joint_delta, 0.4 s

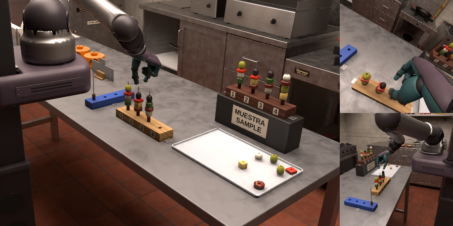R joints -63 77 -74 142 133 82 -90, 391 60 174, -3 22 -98, 99 13 0, 12, tips 15 28 124, 15 66 126, 7 43 71, -10 40 62, -21 39 57. Torso joints 858. Base. Camera -319 -1090 657, 54 74 -41, 82 -57 5

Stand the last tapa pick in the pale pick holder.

R333478573491568444543501t500500500i500500500m499501503r500500503l500500503 B500500500
